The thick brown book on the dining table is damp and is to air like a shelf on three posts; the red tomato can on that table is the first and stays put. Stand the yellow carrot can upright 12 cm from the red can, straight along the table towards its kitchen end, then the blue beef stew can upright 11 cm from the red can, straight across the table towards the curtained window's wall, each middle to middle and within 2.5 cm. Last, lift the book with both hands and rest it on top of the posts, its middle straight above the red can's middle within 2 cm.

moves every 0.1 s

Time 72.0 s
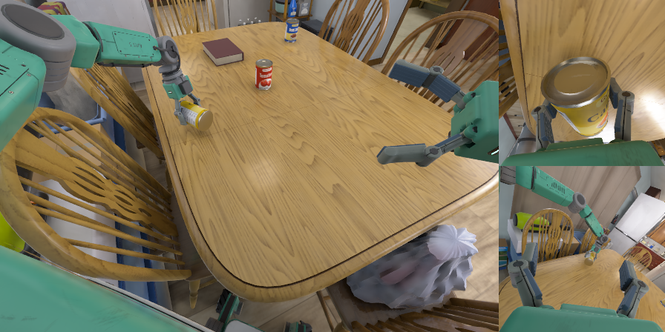C550 R544540309407507536533472590116e635484234 L449619408523596485554500584074e413535340 E520550

L517491503505508507500
L522489503507510509500
L524489503508511510500
L526488504509512510500
L526489504510512510500
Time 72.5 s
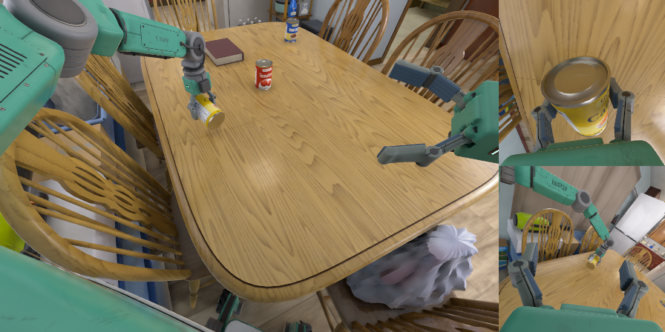C550 R544540309407507536533472590116e635484234 L461615412504600497570500572074e425529341 E520550

L526489505510512509500
L525490504510512509500
L525490504511512508500
L525491504512512508500
L525491504512511507500
